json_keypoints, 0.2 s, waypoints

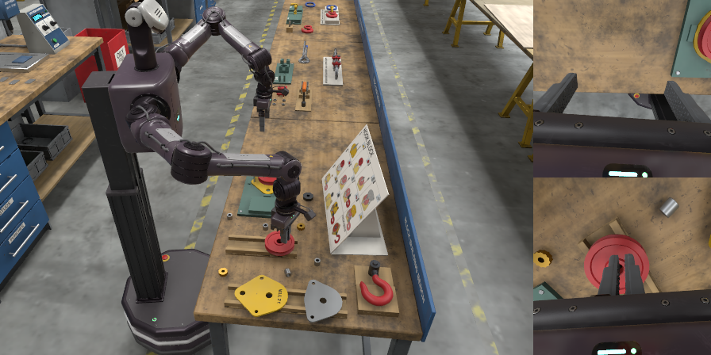R 488 -387 938, 0 0 -100, -57 -82 0, 7. L 459 230 1027, -1 0 -100, -23 -97 0, 110. Base. Camera 371 -1364 1920, 5 80 -60, 100 -7 -1
{"right": {"points": [487.9, -386.3, 1058.3, 495.6, -375.8, 938.3, 480.4, -397.5, 938.4]}, "left": {"points": [460.4, 230.4, 1146.9, 444.2, 167.1, 1027.1, 474.7, 293.5, 1026.7]}, "base": [0.0, 0.0, 0.000]}

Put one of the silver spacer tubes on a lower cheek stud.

{"right": {"points": [487.3, -387.6, 1060.0, 495.4, -375.8, 940.0, 479.2, -399.0, 940.0]}, "left": {"points": [459.5, 229.0, 1147.7, 443.4, 165.7, 1027.8, 473.9, 292.1, 1027.6]}, "base": [-0.1, -0.1, 0.000]}
